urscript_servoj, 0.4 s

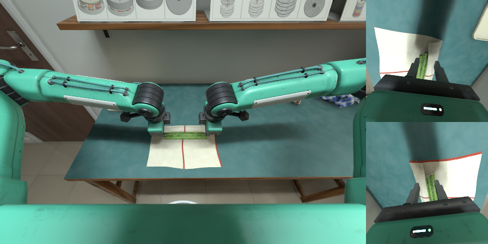R joints 102 35 -104 130 78 -80 6, 457 -102 859, 26 0 -96, -96 -1 -26, 40. L joints 97 34 -97 130 76 -85 8, 454 88 861, 26 -1 -96, 96 1 26, 40. Torso joints 505. Base. Head 0 50. Camera 132 0 1291, 64 0 -77, 0 -100 0
servoj([1.7881, 0.6180, -1.8090, 2.2773, 1.3604, -1.3952, 0.1003]) # right
rq_move(162) # right
servoj([1.6843, 0.5977, -1.6933, 2.2704, 1.3328, -1.4839, 0.1316]) # left
rq_move(162) # left
set_torso([0.505])
set_base([0.000, 0.000, 0.0000])
set_head([-0.0016, 0.8739])

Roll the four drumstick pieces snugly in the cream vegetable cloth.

servoj([1.7690, 0.6323, -1.7894, 2.2234, 1.4131, -1.4120, 0.2741]) # right
rq_move(150) # right
servoj([1.6772, 0.6019, -1.6851, 2.2154, 1.3882, -1.4935, 0.3166]) # left
rq_move(153) # left
set_torso([0.503])
set_base([0.000, 0.000, 0.0001])
set_head([-0.0016, 0.8713])
